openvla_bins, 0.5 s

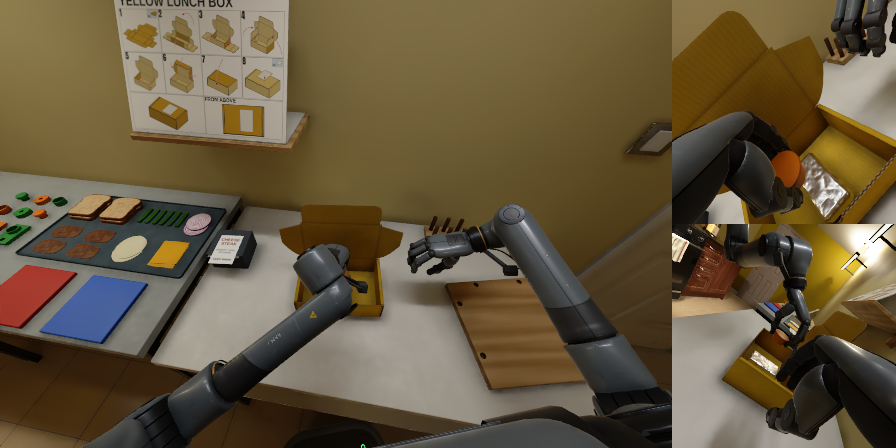R 234 120 660, -34 64 69, -94 -28 -21, 34, tips 17 21 123, 26 72 124, 6 72 124, -15 72 121. L 8 136 664, 0 66 75, -25 73 -64, 38, tips 16 -17 123, 26 -71 125, 6 -71 125, -14 -65 121. Base. Camera 1503, 0 -69 -72

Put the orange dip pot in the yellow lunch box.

128 128 128 128 128 128 91 128 128 128 128 128 128 128 128 128 128 128 128 182 140 143 129 127 126 61 128 128 128 128 128 128 128 128 128 128 128 128 128 128 128
